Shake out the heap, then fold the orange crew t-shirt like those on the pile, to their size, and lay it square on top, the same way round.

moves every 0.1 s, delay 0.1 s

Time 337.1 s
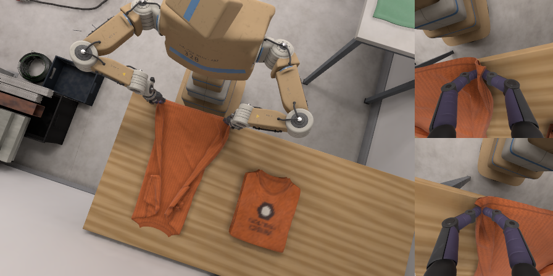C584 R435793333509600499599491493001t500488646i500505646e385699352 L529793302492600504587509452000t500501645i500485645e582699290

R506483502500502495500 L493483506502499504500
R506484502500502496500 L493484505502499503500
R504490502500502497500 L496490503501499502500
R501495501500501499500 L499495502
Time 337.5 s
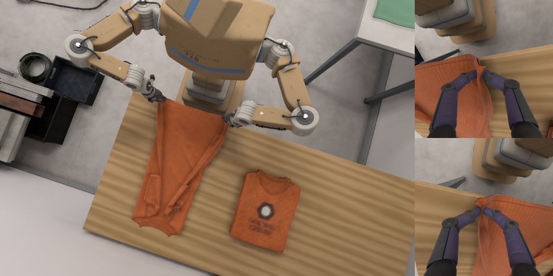C584 R437787333514599499598486490001t500488646i500505646e383696355 L526787304487599506587514454000t500501645i500485645e584697291

hold
L500499501
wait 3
L501500502
hold
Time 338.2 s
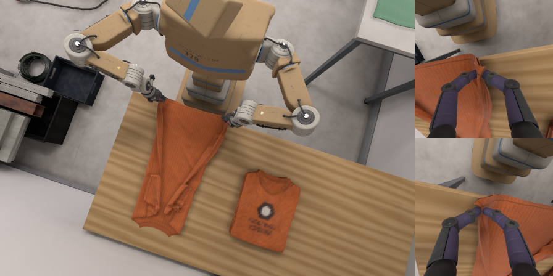C584 R437787333514599499598486490001t500488646i500505646e383696355 L526787304487599506587514454000t500501645i500485645e584697291

L500499501
hold
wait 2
R508497500499502497500 L493496505502498503500
R515494500499505494500 L486494508503496506500
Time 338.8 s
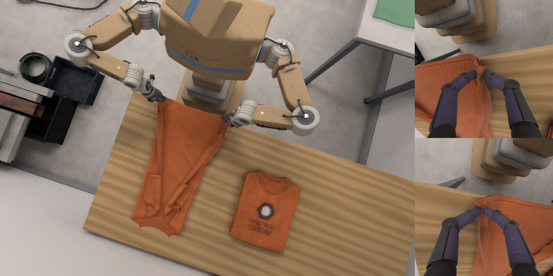C584 R438787333516599498598484489001t500488646i500505646e383696356 L525787304485599507588516455000t500501645i500485645e584697291

R519493500499506492500 L483493510504495507500
R519493500499505492500 L483493510504495507500
R518493499498505492500 L483493509503496507500
R518494499498506492500 L482494509503496507500
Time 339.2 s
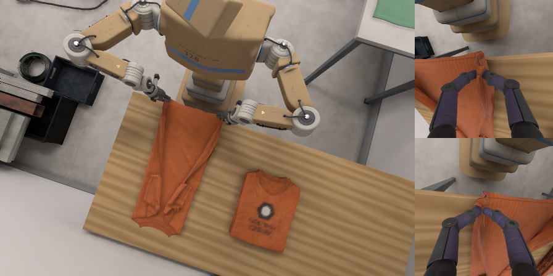C584 R447784332526596495595473481001t500488646i500505646e382698356 L517784308475596511588527462000t500501645i500485645e584699290

R517499499498505492500e495507502 L483498509503495508500
R517504500498504491500e495511502 L484503509503495509500
R516506500497504491500 L485506509503495509500
R516507499497504491500 L485506509503495510500
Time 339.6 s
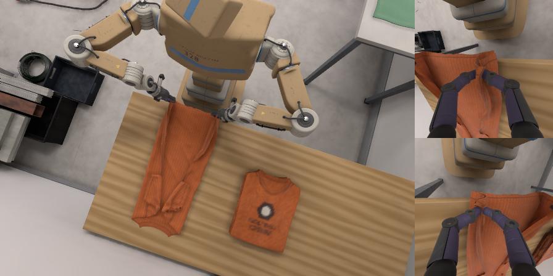C584 R454785331538592490589461476001t500488646i500505646e380702357 L510785312463592513587539470000t500501645i500485645e585704289

R516507499497504490500 L485506509503495510500
R516507499497504491500 L486507509503496509500e503516499
R514509499498502494500 L488509508
R512511499 L490511506500499502500
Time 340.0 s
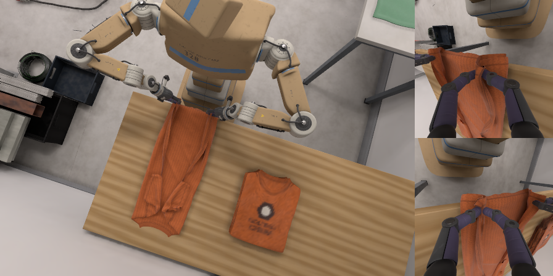C584 R461789330547587485583450474001t500488646i500505646e379710357 L503789315453587514584549476000t500501645i500485645e585710289

R511511499 L491512505
R511511500 L492512505
R507506500 L495507504
R503501501
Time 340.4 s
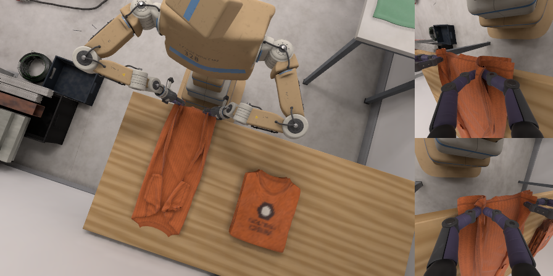C584 R465794329548586485582450474001t500488646i500505646e382714354 L500794316452587514583550476000t500501645i500485645e581714288

hold
L501499501
hold
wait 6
R498499502502500506500 L501498501499500495500
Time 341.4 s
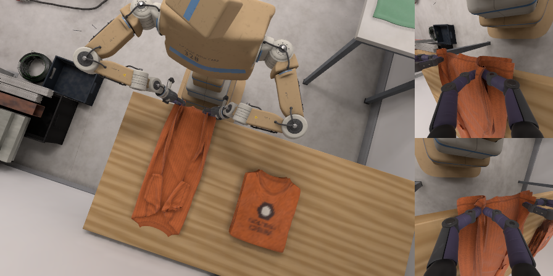C584 R465794330548586484582450474001t500488646i500505646e382714354 L500794316452587514583550476000t500501645i500485645e581714288

R495498503504501511500 L503498501497500489500
R494497503505501514500 L503498500496500487500
R494498503505500514500 L503498500496500486500
R494498502504500514500 L503497500496500486500t500482489
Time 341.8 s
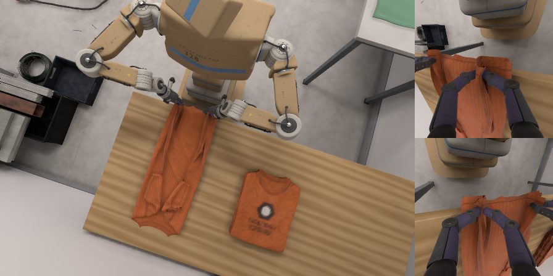C584 R462793330534593489589464471001t500488646i500505646e391707346 L501794316465593510590536475000t500501645i500485645e569707287

R494498503504500514500 L503497500496500486500
R494498503504500514500e530480485 L503498501496500486500
R495497503504500513500e530485487 L503498501496500487500
R497497502503500509500e517491492 L502498500497500492500
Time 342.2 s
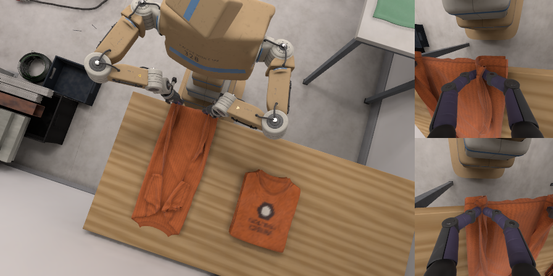C584 R459793331515599495594484469001t500488646i500505646e403700340 L503793316485599505595516473000t500501645i500485645e554701289

hold
hold
hold
hold
hold
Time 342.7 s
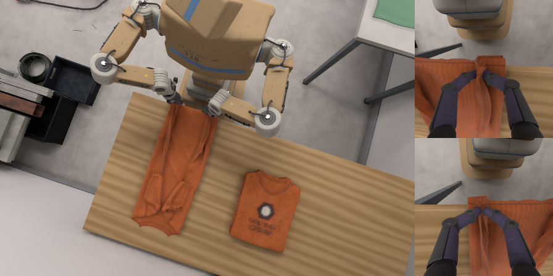C584 R458793332510599497595490469000t500488646i500505646e405699339 L503793315489599503596511473000t500501645i500485645e553700290

R501500501
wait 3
Rt500520490i500473483 Lt500485491i500525488
Rt500508495i500490493 Lt500499497i500513495
Rt500494499i500510499 Lt500516501i500498500
Rt500490500i500518501 Lt500521502i500492502
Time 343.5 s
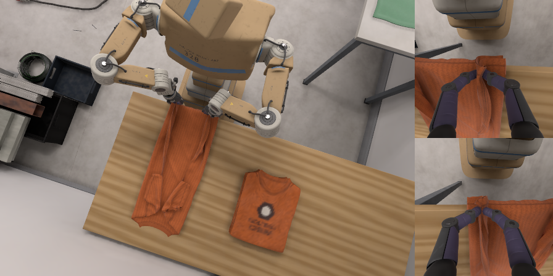C584 R458793332509600497595490469001t500487646i500505646e405699339 L503793315489599503596511473001t500504644i500486645e553700290

Rt500488501i500519501 Lt500520502i500489503
Rt500493501i500512501 Lt500509501i500492502
Rt500498500i500504500 Lt500502500i500497500
hold
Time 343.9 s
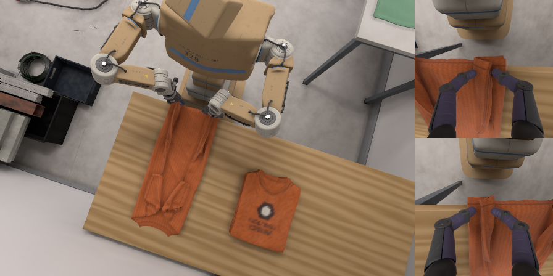C584 R458793332509600497595490469030t500476646i500523646e405699339 L503793315489599503596511473030t500524646i500477647e553700290

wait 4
L498498502
L493498504
L489498505
L488497506
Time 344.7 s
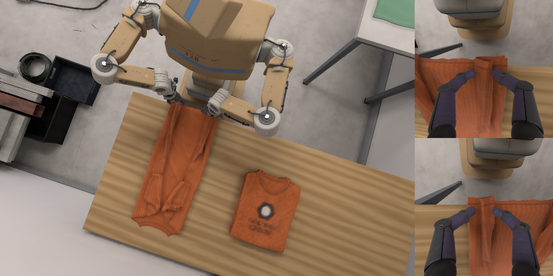C584 R459793332509600497595490469030t500477646i500523646e405699339 L501793316489599503596511473030t500524646i500477647e550700291

L488497506
L489497505500500500500
R502499501 L492494504
R505498500 L499489503e500490502
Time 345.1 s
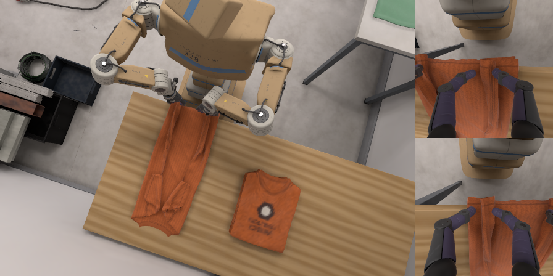C584 R458793332509600497595490469030t500477646i500523646e405699338 L496792318490599503596511473030t500524646i500477647e545700292

R507498499 L504485502
R507498499 L505483502
R507498499 L505483502
R507497499 L505484502
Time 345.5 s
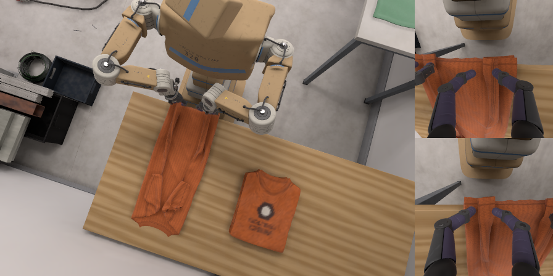C584 R461793331509600497595490469030t500477646i500523646e408699337 L497786319489599503596511473030t500524646i500477647e548694293

R508497499 L508485501500500499500
R508498499 L514487499499501497500
R508498498 L518487498499501495500
R508497498 L519488499499502495500
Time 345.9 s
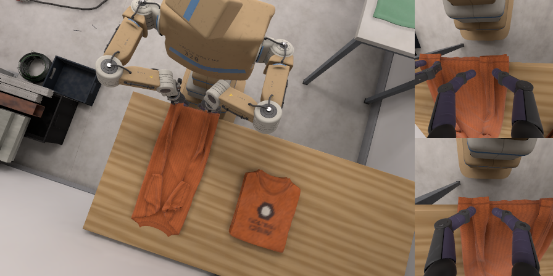C584 R464793330509600497595490469030t500477646i500523646e411699336 L502780318492600502596508472030t500524646i500477647e551690293

R508497498 L519488499499502495500
R509497499 L520488499498501495500
R507494500 L516490499499501496500
R502488502 L509494499
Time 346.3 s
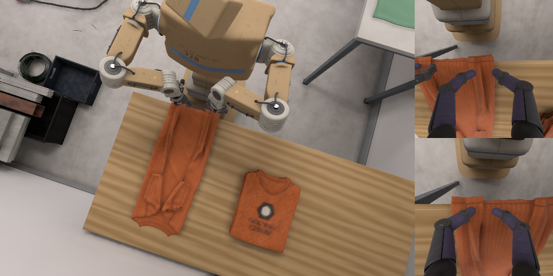C584 R468792329509600497595490469030t500477646i500523646e414698335 L510776317499600500595501470030t500524646i500477647e555685294

R499484503 L505497499
R498483504 L504497500
R498483505 L504497500
R498483504 L504497500
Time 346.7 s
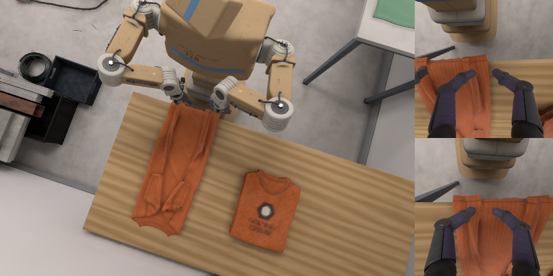C584 R467786330509599497595490469030t500477646i500523646e412693337 L512774317500600501595500469030t500524646i500477647e557685294

R494484505
R487486507501500503500 L501498501
R481487508501500504500
R480487509502500504500e491486510
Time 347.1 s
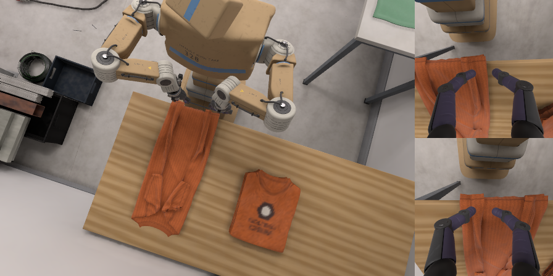C584 R463779332507600497595492469030t500477646i500523646e409688340 L513774316500600501595500469030t500524646i500477647e558685294

R480487509502500505500
R480487509501500505500
R484490507501500504500
hold
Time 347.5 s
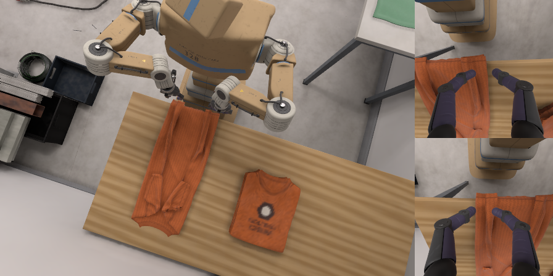C584 R455774335501600499595499469030t500477646i500523646e405683344 L513774316500600501595500469030t500524646i500477647e558685294

hold
hold
B497500500
B487500500
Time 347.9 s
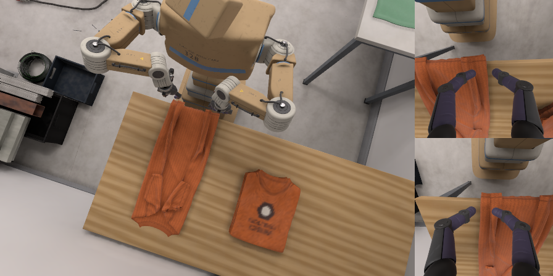C584 R454774336500600500595500469030t500477646i500523646e405683345 L513774316500600501595500469030t500524646i500477647e558685294

B474500500
L502498504499500500500 B462499500
B451499500
L500499502 B442499500
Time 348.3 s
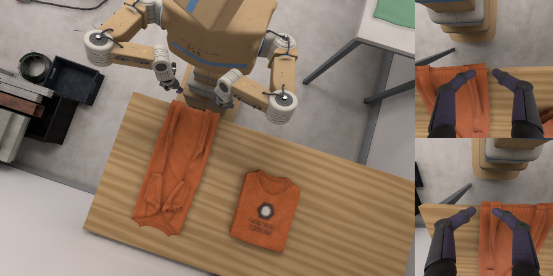C584 R457774348500600500595500469030t500477646i500523646e410683360 L517774328500600501595500469030t500524646i500477647e562684309

B439499500
B438499500
B439500500
B444500500
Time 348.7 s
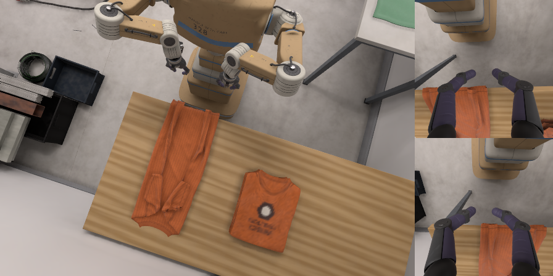C584 R465774373500600500595500469030t500477646i500523646e418683384 L525774353500600500595500469030t500524646i500477647e570684334

B453499500
L500499499 B463499500
B477500500
hold
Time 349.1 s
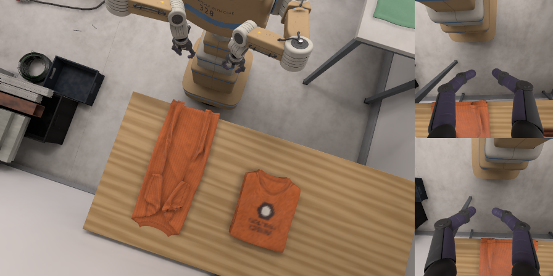C584 R470774390500600500595500469030t500477646i500523646e422683399 L530774371500600500595500469030t500524646i500477647e575685349

R500499499
hold
hold
hold
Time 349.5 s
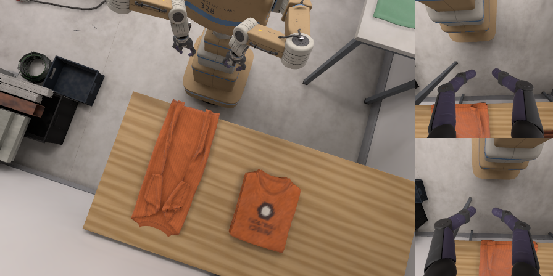C584 R471774391500600500595500469030t500477646i500523646e422683400 L530774371500600501595500469030t500524646i500477647e575684350

hold
hold
R500499500499499500500t500498500i500501500 L500499500499501500500t500501500i500499500
R499501495497494503500t500490500i500510500 L498501496496506499500t500510500i500490500e493494504
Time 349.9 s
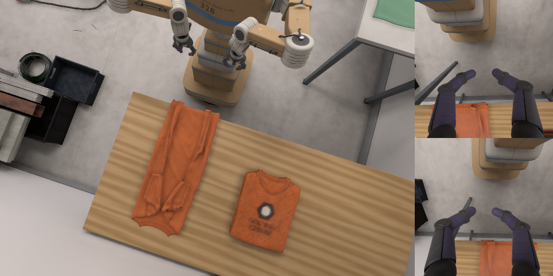C584 R471774391500600500595500469030t500477646i500523646e422683400 L531774372500600500595500469030t500524646i500477647e575684350

R499503490495488505500t500490500 L495503491493512499500e487489508
R499505488493485506500e517494495 L494504489491515499500e484491508
R499505487493485507500e520490497 L494505489490515499500
R498504487493484507500e519491498 L495505488490516499500
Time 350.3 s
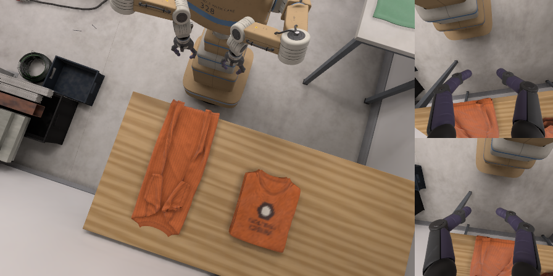C584 R470776386494599491599505486049t500467646i500532646e429680398 L528776367501599490588494453049t500533646i500468647e568681353

R498504487493484507500e514498496 L495505488490516499500
R498504487492485507500e512502495 L494504489490515499500e485496506
R498505487492485506500e511504495 L494505489490515499500e485493509
R498505488493485506500 L494504489491515499500e488495507
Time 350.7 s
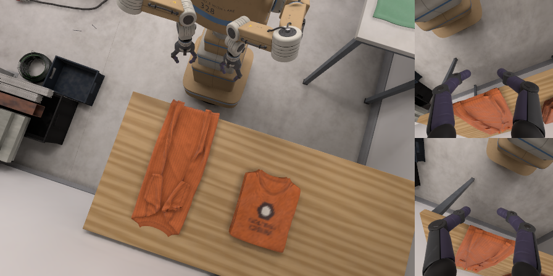C584 R469778380487597479599515507050t500466646i500533646e435680396 L526778362499597476575485436050t500534646i500467647e562679356

R498505488493485507500 L495505488490516499500
R497505487493485507500 L495505488490516499500
R498505487493485506500 L495505489490515499500
R498505488493484506500 L495505489490515499500
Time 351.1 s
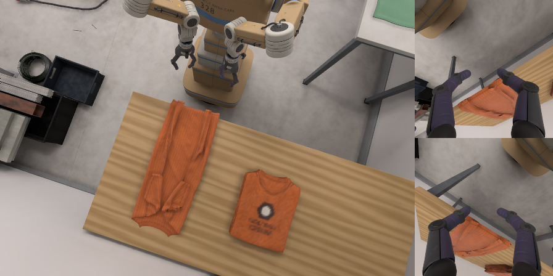C584 R467781373484593467593526527050t500466646i500533646e439682394 L523781356494593463558474423050t500534646i500467647e557681357

R497504488492484507500 L495504488491515499500
R497504487492485507500 L495504488491515499500
R498505487493485507500 L495505488490515499500
R498505488493485506500 L495505488490515499500
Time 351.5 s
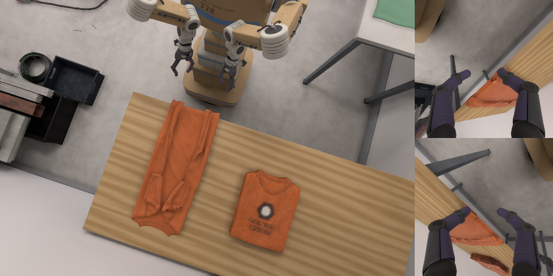C584 R466783367484587454581538544050t500466646i500533646e441686392 L521783350486587454540462416050t500534646i500467647e554684357

R497505488493485506500 L495505488490515499500
R496505488493485506500 L495505488490516499500
R497505487492485507500 L495505488490515499500
R497506487492487509500 L496506488489513498500
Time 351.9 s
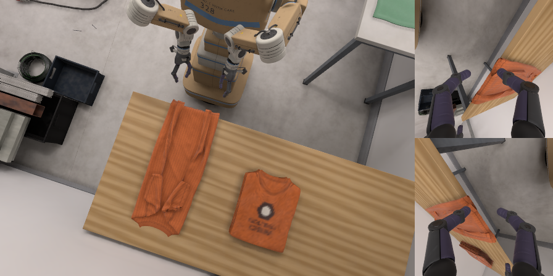C584 R465786361488581442565550557050t500466646i500533646e440691390 L518786344476581446519449416050t500534646i500467647e554689355

R496507487492489511500 L497508488487511496500
R495508487491490512500 L496508487486510495500
R496508487491490512500e518515494 L496508487486510495500
R496508487491490512500e515517495 L496508487485510496500
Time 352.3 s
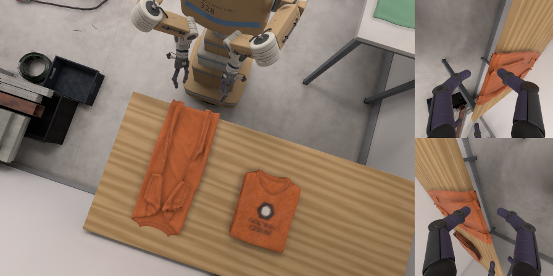C584 R463790354487571431546566559050t500466646i500533646e446697388 L516789338471571436502434425050t500534646i500467647e548696356

R496508487491490512500e509523495 L496508487485510496500
R496508487491490512500e507525495 L496508487486510495500e490523502
R496508487491490512500e507523497 L496508487486510495500e498527498
R496508487491489512500e502524498 L497508487486510496500e503527494
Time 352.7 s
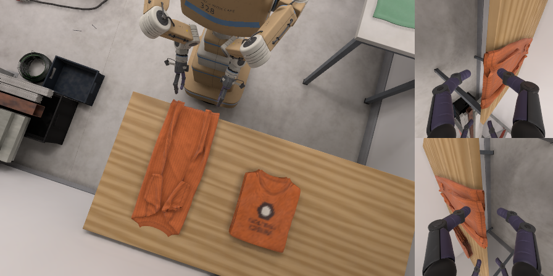C584 R461793348486560421524580556050t500466646i500533646e450706386 L514793331465559428486420441050t500534646i500467647e543706357

R496507489492490512500e495523499 L497507488487510496500e506524494
R497504494495494507500e494515500 L498504493491506497500e505515496
hold
R500498502499500500500
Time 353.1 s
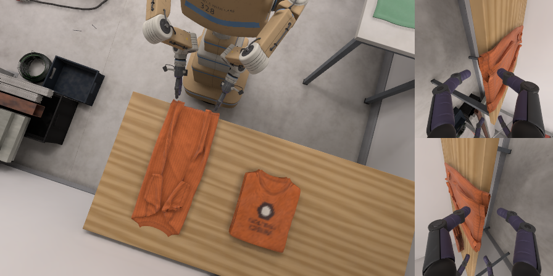C584 R459796343488550414507586550050t500466646i500533646e449713385 L512796326459550424476414456050t500534646i500467647e544713355

hold
hold
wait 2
R501498504 L502498503
hold
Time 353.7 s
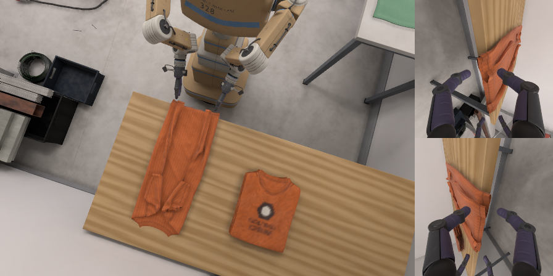C584 R459796343488550414507587550050t500466646i500533646e449713385 L512796326459550423476413456050t500534646i500467647e544713355

hold
L501499503
hold
hold
